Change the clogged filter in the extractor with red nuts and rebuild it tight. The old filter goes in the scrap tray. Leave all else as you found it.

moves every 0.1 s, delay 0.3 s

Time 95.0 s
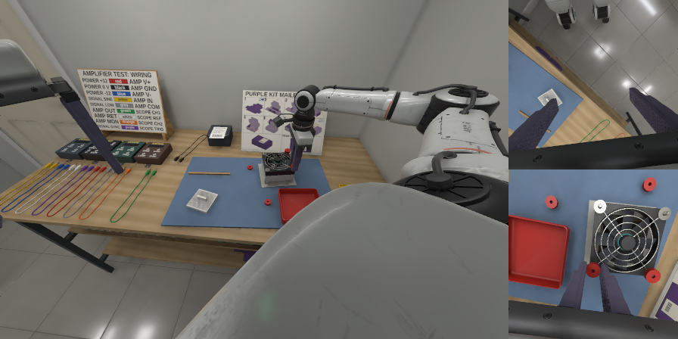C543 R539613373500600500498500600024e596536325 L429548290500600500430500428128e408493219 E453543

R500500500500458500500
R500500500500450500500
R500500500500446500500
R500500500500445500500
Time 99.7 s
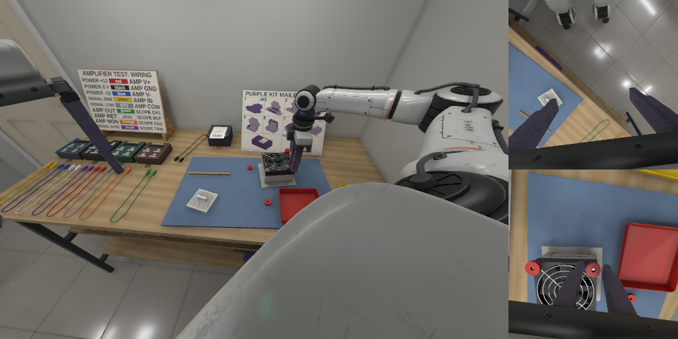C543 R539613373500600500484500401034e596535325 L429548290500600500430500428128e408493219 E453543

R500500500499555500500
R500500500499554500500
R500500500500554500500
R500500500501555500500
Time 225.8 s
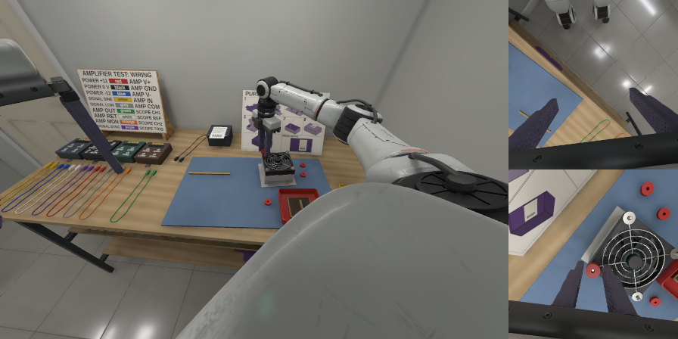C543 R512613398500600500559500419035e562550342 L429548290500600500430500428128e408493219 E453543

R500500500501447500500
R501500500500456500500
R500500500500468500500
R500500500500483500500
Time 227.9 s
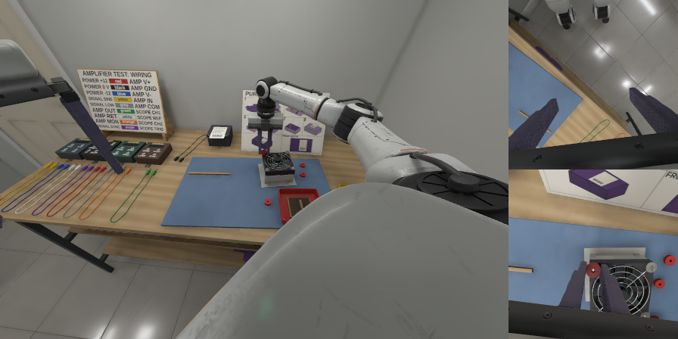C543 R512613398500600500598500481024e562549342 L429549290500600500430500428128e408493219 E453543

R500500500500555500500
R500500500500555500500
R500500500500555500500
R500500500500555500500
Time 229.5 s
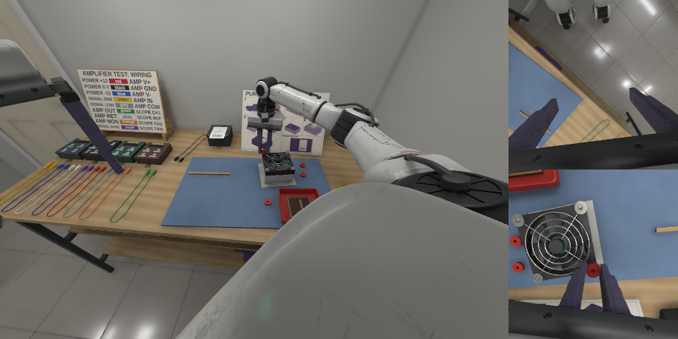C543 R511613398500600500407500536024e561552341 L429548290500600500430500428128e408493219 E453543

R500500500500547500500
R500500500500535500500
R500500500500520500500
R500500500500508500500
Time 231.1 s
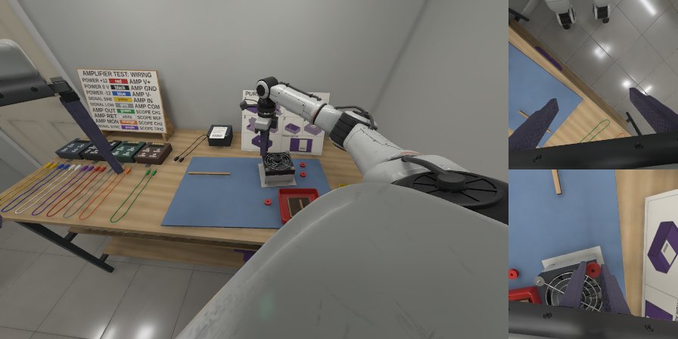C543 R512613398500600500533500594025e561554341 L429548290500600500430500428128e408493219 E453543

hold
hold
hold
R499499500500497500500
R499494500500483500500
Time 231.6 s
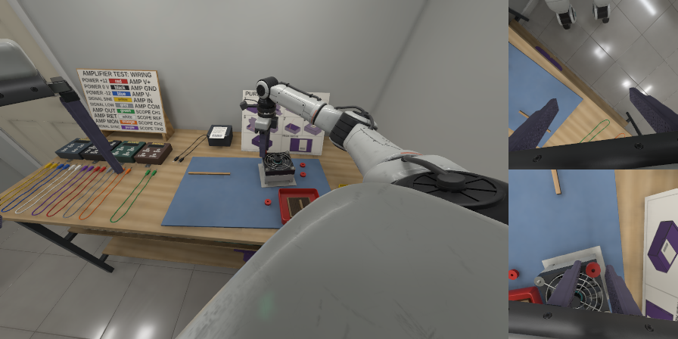C543 R512613398500600500534500594045e561554341 L429548290500600500430500428128e408493219 E453543

R502488499500468500500
R512482496500461500500
R525481492500460500500
R537487488500461500500
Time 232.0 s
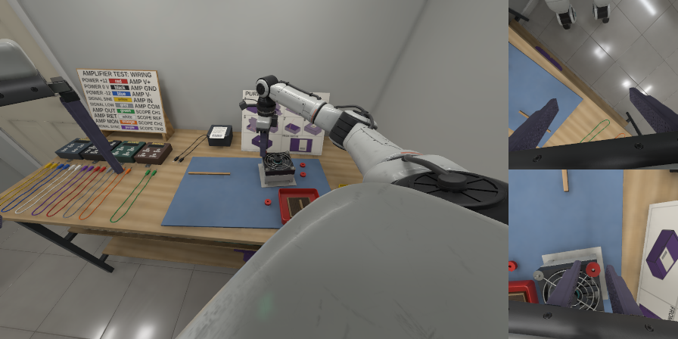C543 R511611398500600500516500599045e561554341 L429548290500600500430500428128e408493219 E453543

R546496485500460500500
R549500484500460500500
R549500483499460500500
R549501483499460500500
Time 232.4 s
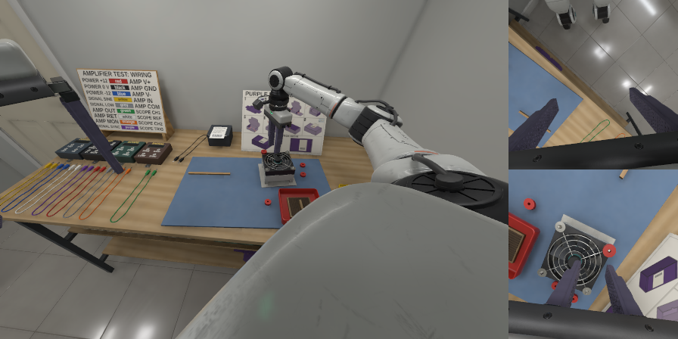C543 R524605393500600501457499590045e571550339 L429548290500600500430500428128e408493219 E453543

R547506485499461500500
R537520488500461499500
R526534491500460499500
R513539496499460500500
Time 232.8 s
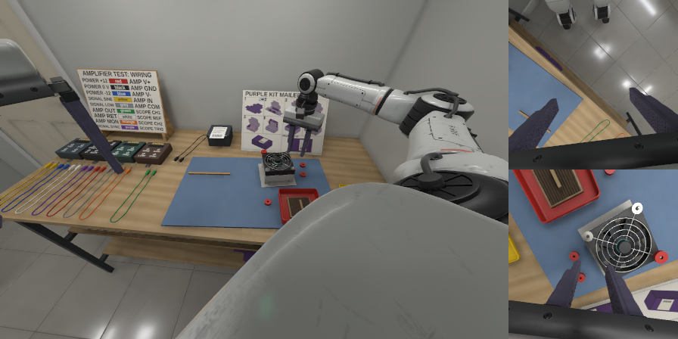C543 R546606386500600501413499549045e591540329 L429548290500600500430500428128e408493219 E453543

R504537499499460500500
R500532500500460500500
R500525500501463500500
R500514500501477500500
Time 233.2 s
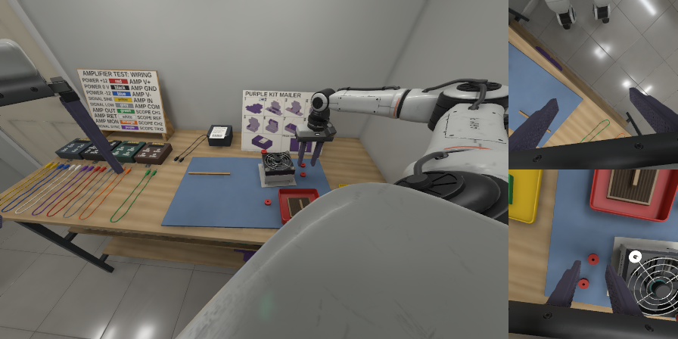C543 R555620383500600500400499491045e598533323 L429548290500600500430500428128e408493219 E453543

R500504500500492500500
hold
hold
R500505500
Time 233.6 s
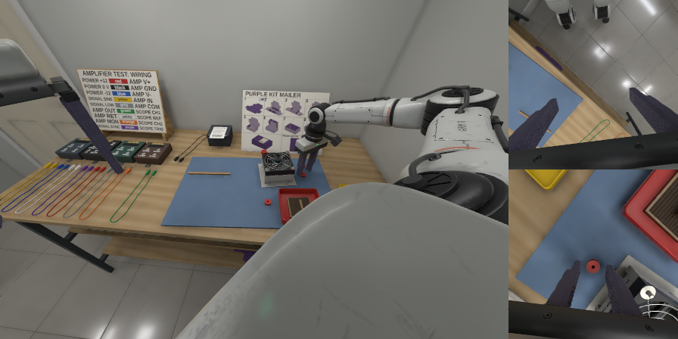C543 R555629382500600500413500450045e596536325 L429548290500600500430500428128e408493219 E453543

R500511500
R500512500
R499509501
R500505500
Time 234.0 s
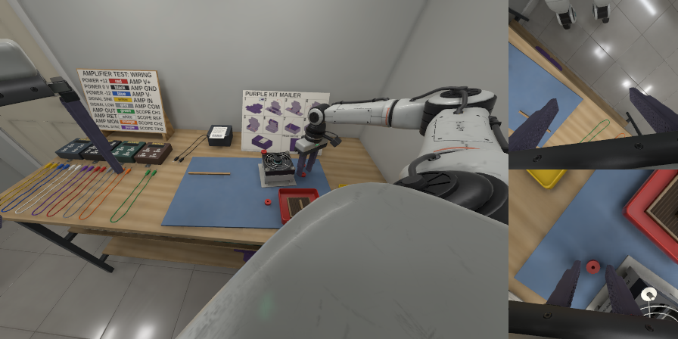C543 R555630382500600500413500450045e596536325 L429548290500600500430500428128e408493219 E453543

hold
R500500500
R500500500500500499460
R500500500500500500460
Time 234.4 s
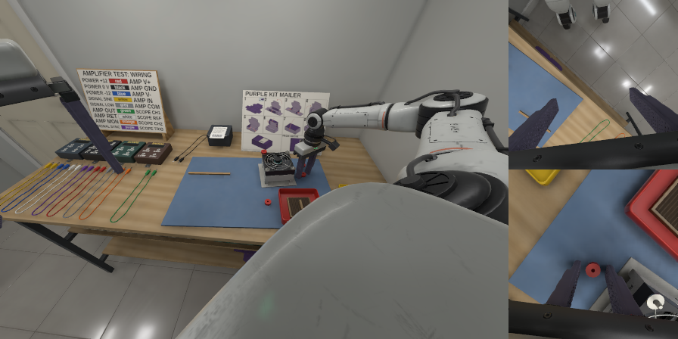C543 R555634382500600500413500450045e595538326 L429548290500600500430500428128e408493219 E453543

R500500500500500500460
R500500500
hold
hold
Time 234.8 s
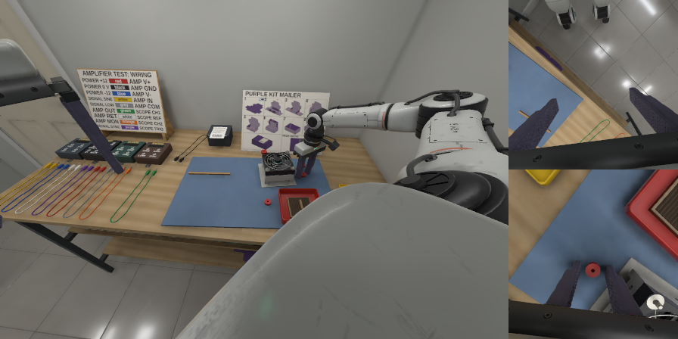C543 R555634382500600500413500450045e595538326 L429548290500600500430500428128e408493219 E453543

hold
R500500500500500500472
hold
hold
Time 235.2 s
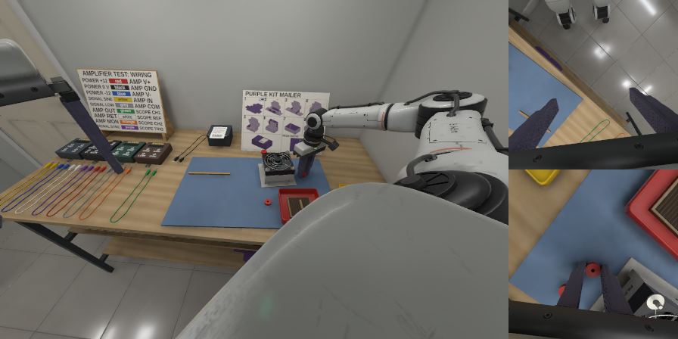C543 R555634382500600500413500450025e595538326 L429548290500600500430500428128e408493219 E453543

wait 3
R500492500500479500500
R500484500500458500500
R500476500500451500500
R500472500500451500500
R500468500500450500500
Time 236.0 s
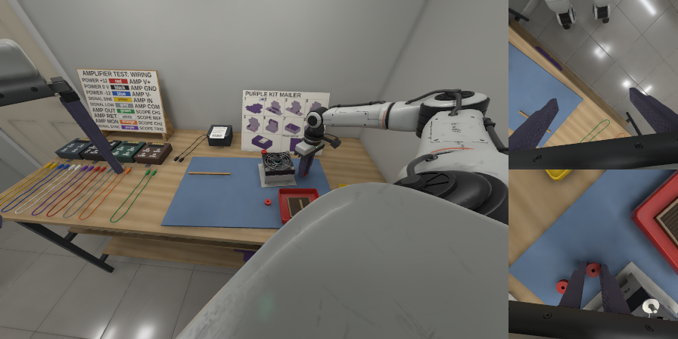C543 R555631382500600500426500432025e595538325 L429548290500600500430500428128e408493219 E453543

R499465500500450500500
R497465498500451500500
R493468495499451500500e504499497
R486476491499450500500e501504500
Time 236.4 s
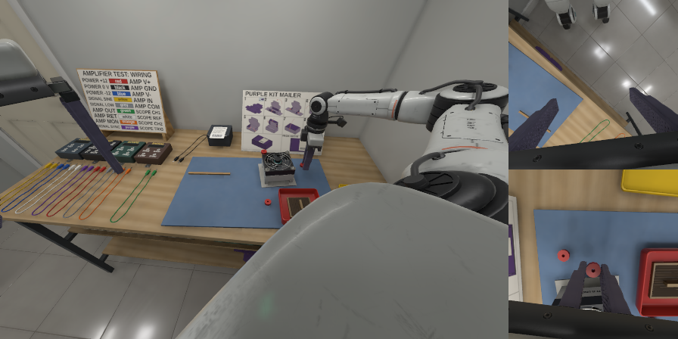C543 R555618383500600500493500400025e597533323 L429548290500600500430500428128e408493219 E453543

R479485488500450500500
R477494486500451500500
R478499486500451500500
R482503489500451500500
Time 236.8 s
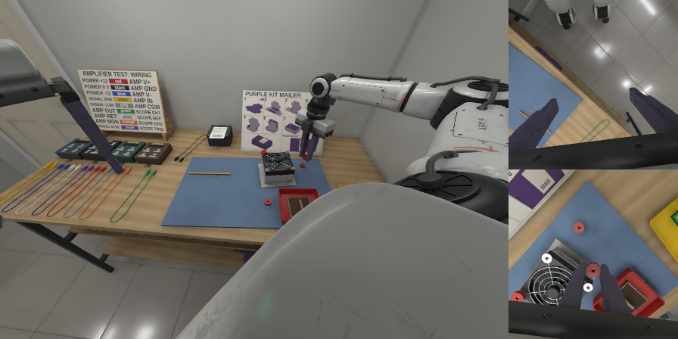C543 R549605379500600500570500429025e598533322 L429548290500600500430500428128e408493219 E453543

R486506491500451500500
R490509494499451500500
R495509497500454501500
R499506499500472501500
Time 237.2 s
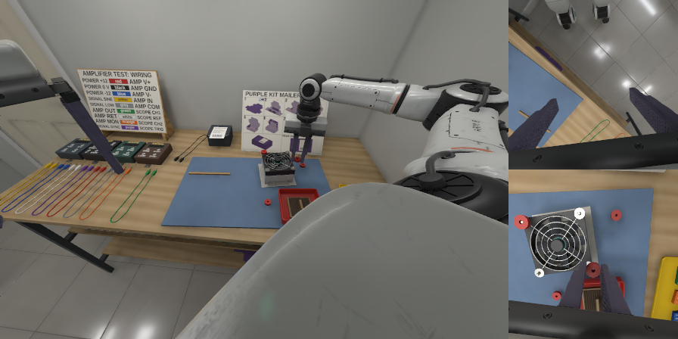C543 R541606374500600500599500487025e597534324 L429549290500600500430500428128e408493219 E453543

R500502500500490500500
hold
hold
R501502500
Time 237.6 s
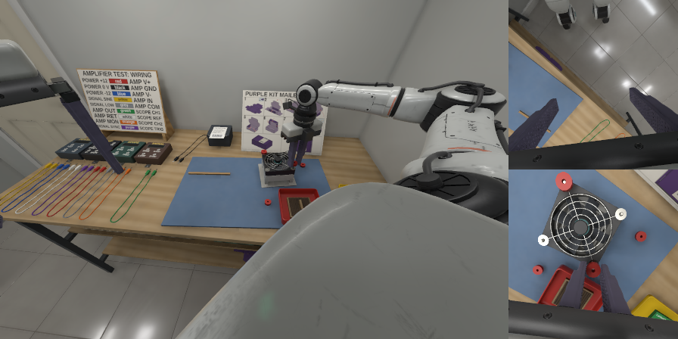C543 R539609373500600500592500540025e596535324 L429548290500600500430500428128e408493219 E453543

R501504499
R501506499
R500506500
R500505500
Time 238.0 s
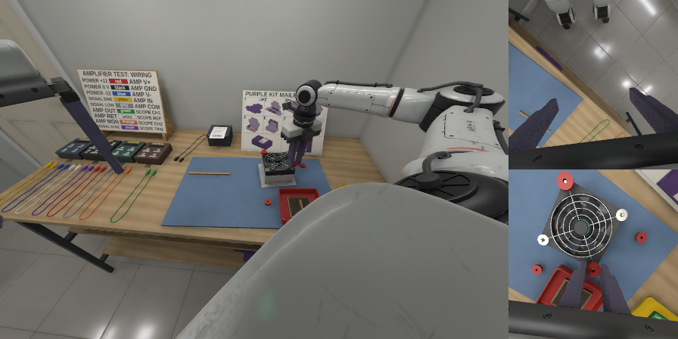C543 R539609373500600500592500540025e596535324 L429549290500600500430500428128e408493219 E453543

R500505500
hold
R500501500500502500500
R500501500500511500500
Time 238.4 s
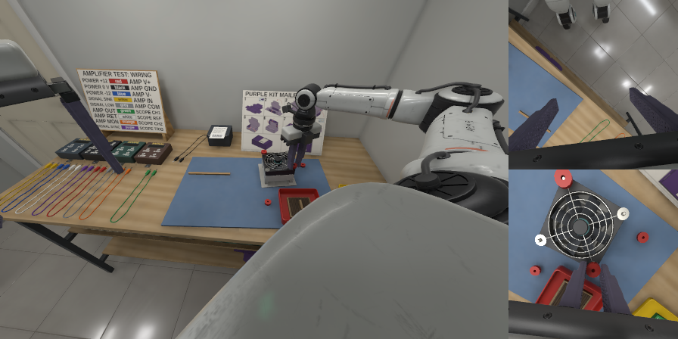C543 R540612373500600500592500539025e596535325 L429549290500600500430500428128e408493219 E453543

R500501500500523500500
R500501500500537500500
R500501500500548500500
R500501500500552500500
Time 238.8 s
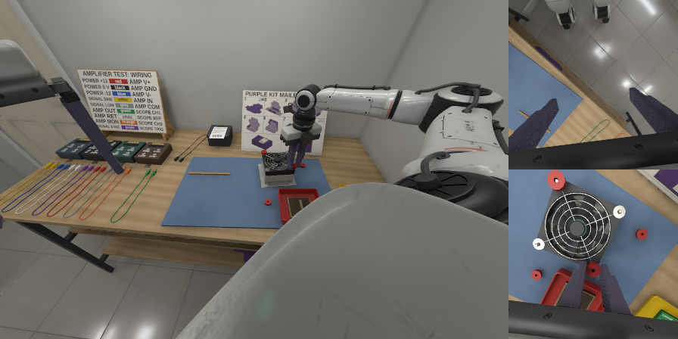C543 R540612373500600500596500528025e596535325 L429549290500600500430500428128e408493219 E453543

R500501500500553500500
R500501500500554500500
R500501500500554500500
R500501500500553500500
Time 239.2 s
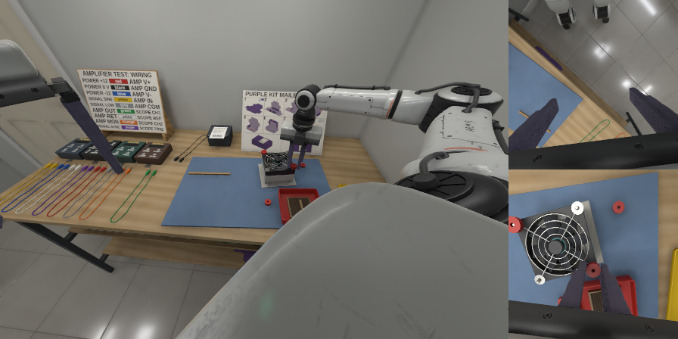C543 R539612373500600500591500458025e596535325 L429549290500600500430500428128e408493219 E453543

R501501500500553500500
R501501500500553500500
R501501500500553500500
R501501500500553500500
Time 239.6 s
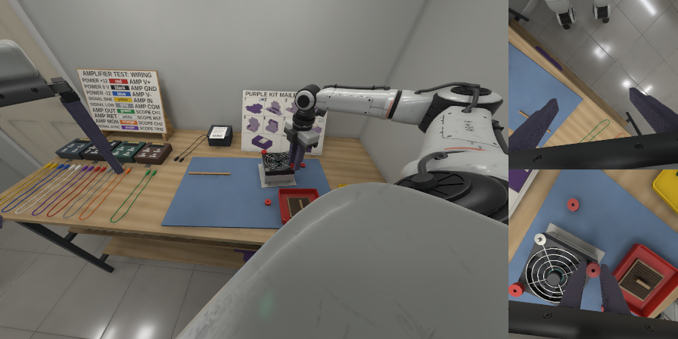C543 R539612373500600500522500402025e596535325 L429549290500600500430500428128e408493219 E453543

R501501500500554500500
R500501500500554500500
R500501499500553500500
R501501499500553500500
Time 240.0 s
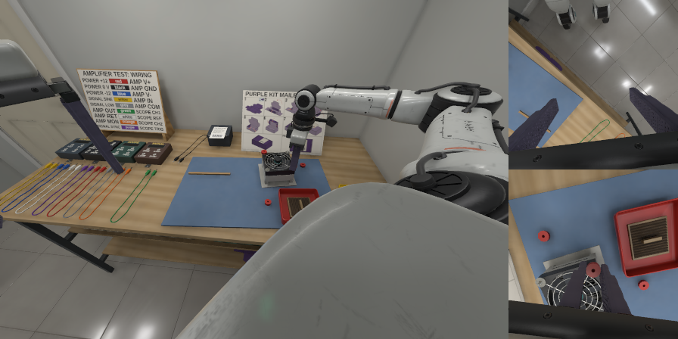C543 R539612373500600500453500412025e596535325 L429549290500600500430500428128e408493219 E453543

R501501499500553500500
R500501499500553500500
R500501499500553500500
R500501499500553500500
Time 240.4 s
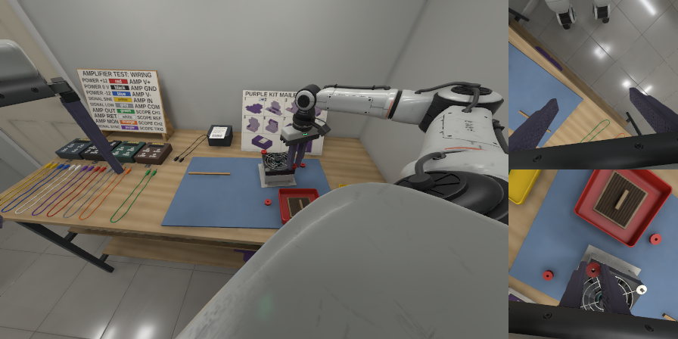C543 R539612373500600500404500473025e596535325 L429549290500600500430500428128e408493219 E453543

R500501499500554500500
R500501499500554500500
R500501499500553500500
R500501499500553500500
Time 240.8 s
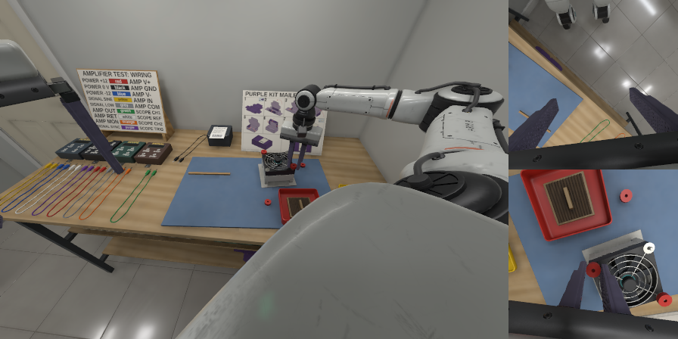C543 R539612373500600500414500551025e596535325 L429549290500600500430500428128e408493219 E453543

R500501499500551500500
R500501500500542500500
R500501500500530500500
R500501500500516500500
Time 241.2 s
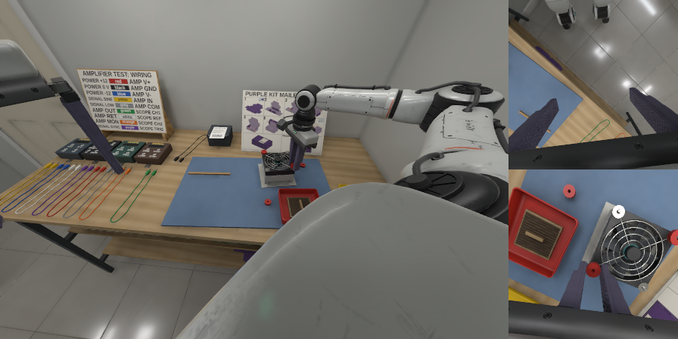C543 R540612373500600500478500598025e596535325 L429549290500600500430500428128e408493219 E453543

hold
R500501500500501500500
hold
hold
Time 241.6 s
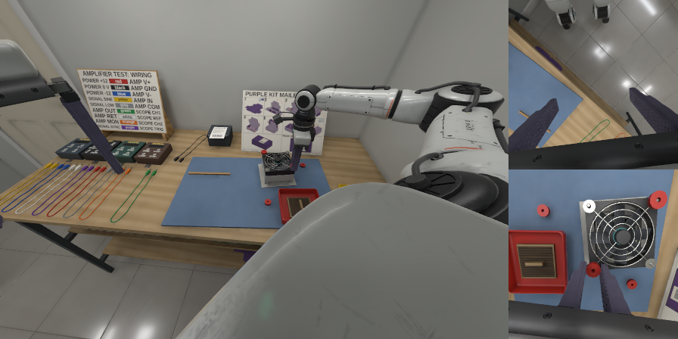C543 R540612373500600500515500599025e596535325 L429549290500600500430500428128e408493219 E453543

R500501500500499500510
hold
hold
hold
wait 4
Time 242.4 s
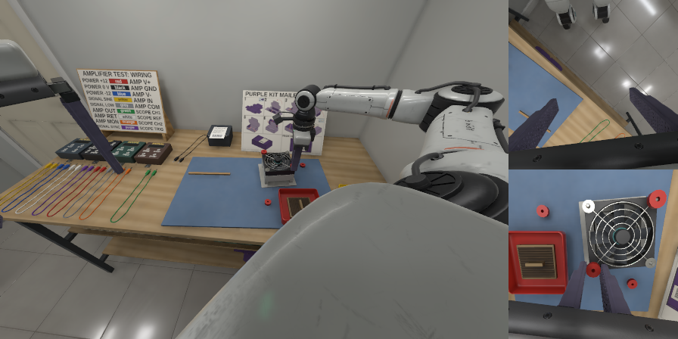C543 R540612373500600500516500599025e596535325 L429549290500600500430500428128e408493219 E453543

R500500500500498500500
R500499500500489500500
R500499500500476500500
R500499500500462500500
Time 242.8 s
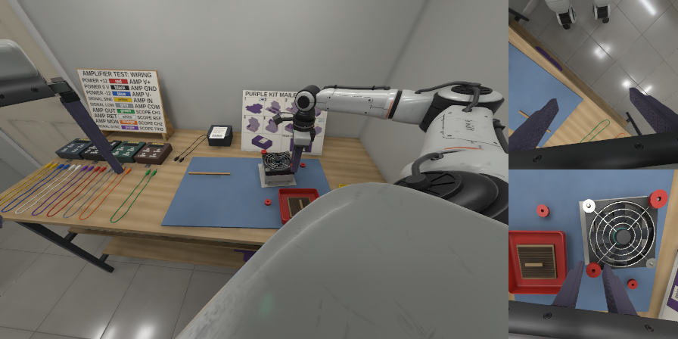C543 R540613373500600500516500599035e596535325 L429548290500600500430500428128e408493219 E453543

R500500500500451500500
R500500500500446500500
R500500500500445500500
R500500500500445500500
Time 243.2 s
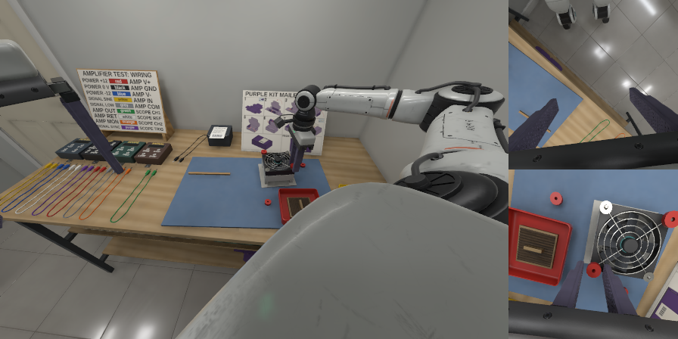C543 R540612373500600500481500598035e596535325 L429548290500600500430500428128e408493219 E453543

R500500500500445500500
R500500501500445500500
R500500501500446500500
R500500500500446499500
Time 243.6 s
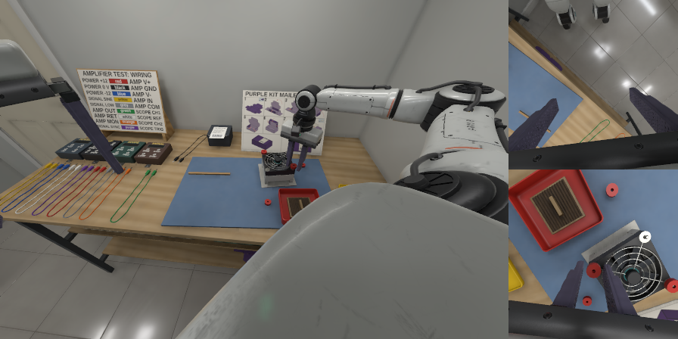C543 R540612373500600500415500552035e596534324 L429549290500600500430500428128e408493219 E453543

R500500500500445499500
R500500500500445500500
R500500500500445500500
R500500500500445500500
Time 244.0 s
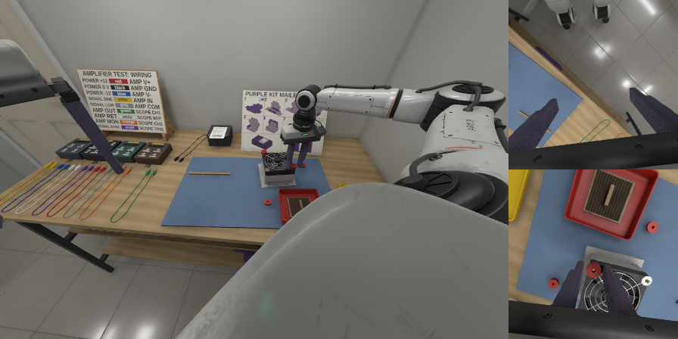C543 R540612373500600500404500472035e596534325 L429549290500600500430500428128e408493219 E453543

R500500500500445500500
R500500500500446500500
R500500500500446500500
R500500499500445500500
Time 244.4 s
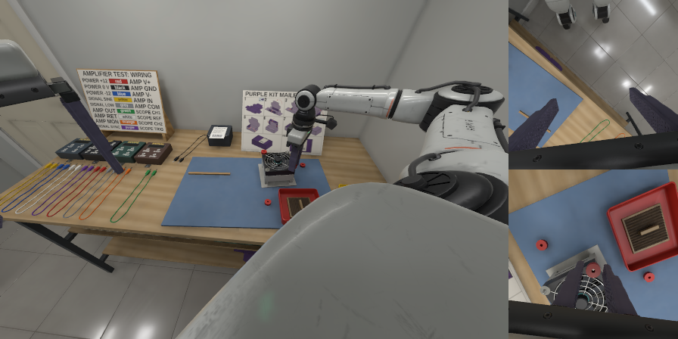C543 R539612373500600500457500410035e596535325 L429549290500600500430500428128e408493219 E453543

R500500500500445500500
R500500500501445500500
R500500500501445500500
R500500500500445500500
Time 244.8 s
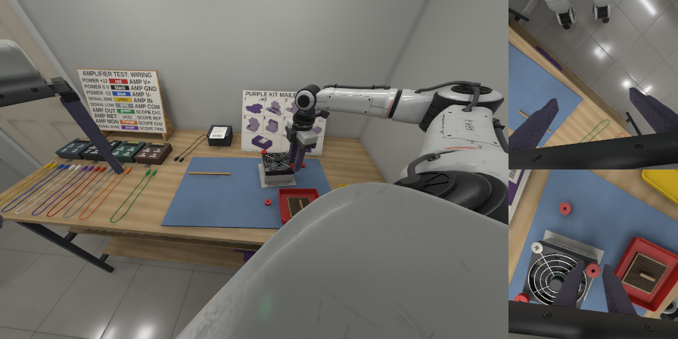C543 R539612373500600500547500412035e596535325 L429549290500600500430500428128e408493219 E453543

R500500500500446500500
R500500500500446500500
R500500500500447500500
R500500500500456500500
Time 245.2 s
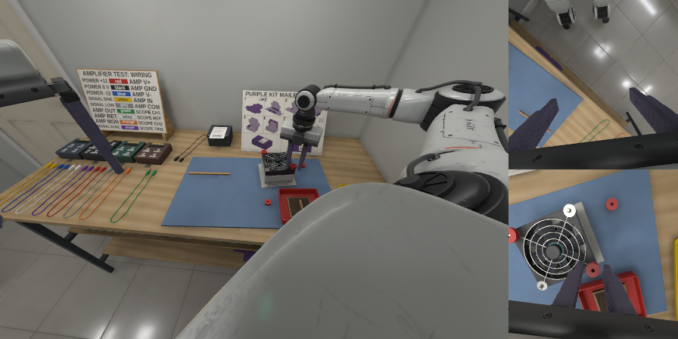C543 R539612373500600500594500466035e596534325 L429548290500600500430500428128e408493219 E453543

R500500500500469500465
R500500500500484500500
R500500500500495500500
hold
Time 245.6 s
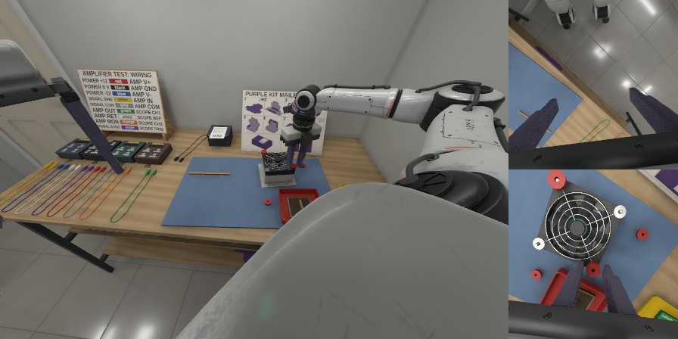C543 R539612373500600500592500540035e596534325 L429549290500600500430500428128e408493219 E453543

hold
hold
R500500500500502500500
R500500500500512500500
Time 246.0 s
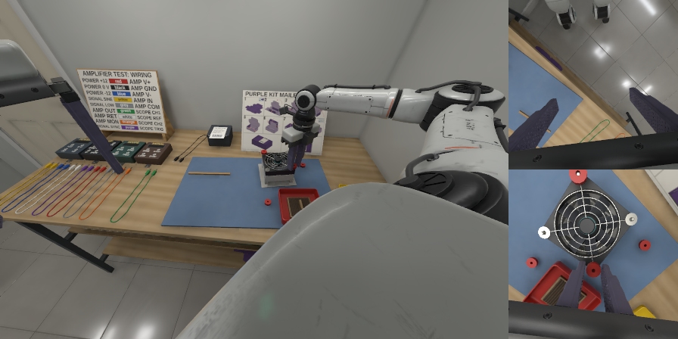C543 R540612373500600500585500553025e596534325 L429549290500600500430500428128e408493219 E453543

R500500500500525500500
R500500500500539500500
R500500500500549500500
R500500500500554500500
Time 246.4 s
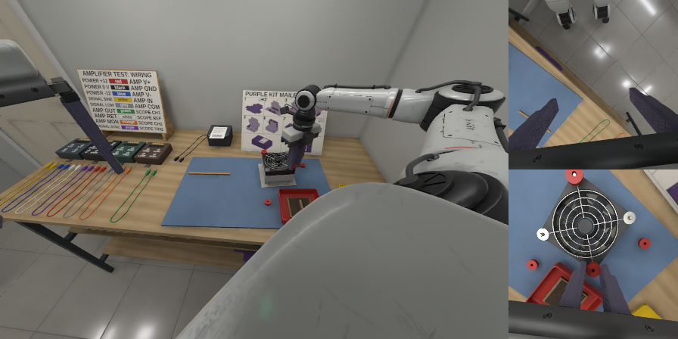C543 R540612373500600500589500546025e596534325 L429549290500600500430500428128e408493219 E453543

R500500500500555500500
R500500500500555500500
R500500500500555500500
R500500500500555500500
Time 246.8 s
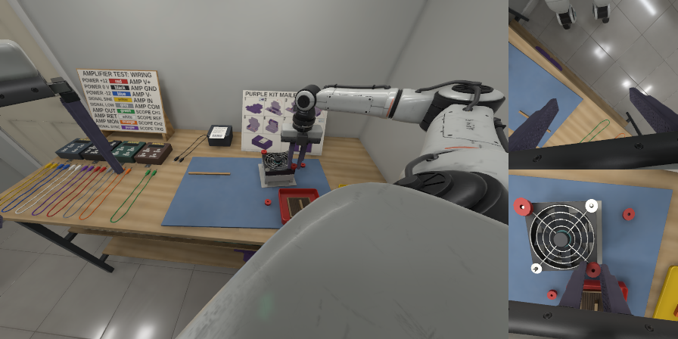C543 R539612373500600500598500479025e596534325 L429549290500600500430500428128e408493219 E453543

R501500500500555500500
R501500500500555500500
R501500500500555500500
R501500500500554500500
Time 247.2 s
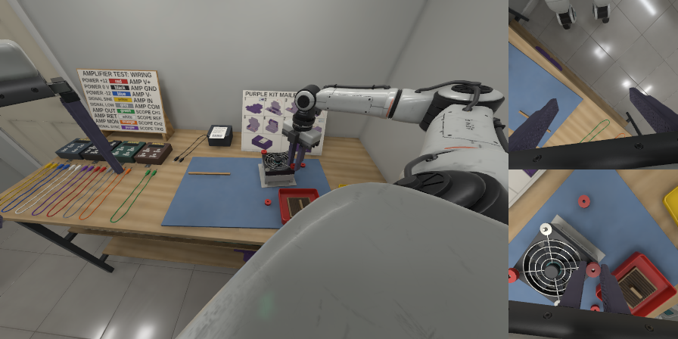C543 R539612373500600500550500413025e596534325 L429549290500600500430500428128e408493219 E453543

R501500500500554500500
R501500500500555500500
R501500499500555500500
R501500499500555500500
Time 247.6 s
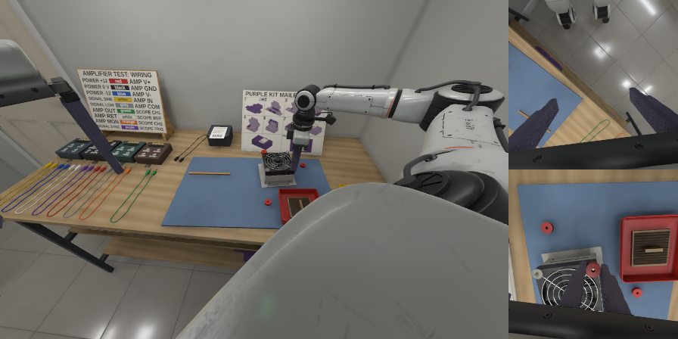C543 R539612373500600500469500405025e596534325 L429549290500600500430500428128e408493219 E453543

R500500499500555500500
R500500499500555500500
R500500499500555500500
R500500499500555500500
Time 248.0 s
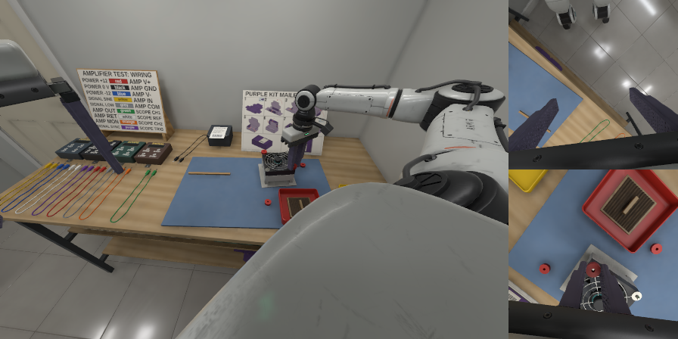C543 R539612373500600500409500459025e596534325 L429549290500600500430500428128e408493219 E453543

R500500499500554500500
R500500499500554500500
R500500499500555500500
R500500499500555500500
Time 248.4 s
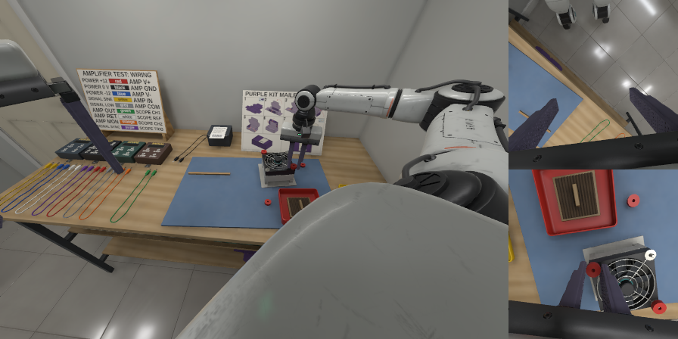C543 R539612373500600500408500540025e596534325 L429549290500600500430500428128e408493219 E453543

R500500499500553500500
R500500500500544500500
R500500500500532500500
R500500500500517500500
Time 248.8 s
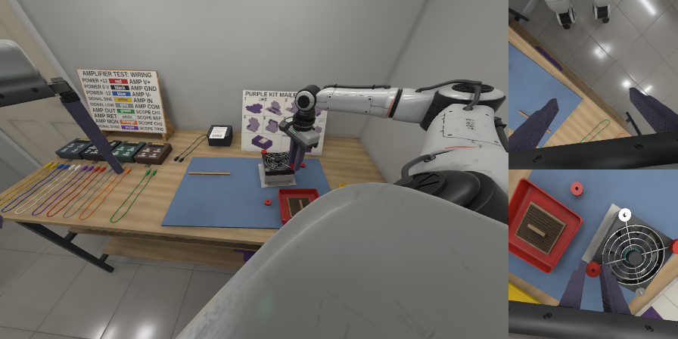C543 R540612373500600500468500595025e596534325 L429549290500600500430500428128e408493219 E453543

R500500500500506500500
hold
hold
R500500500500500500510
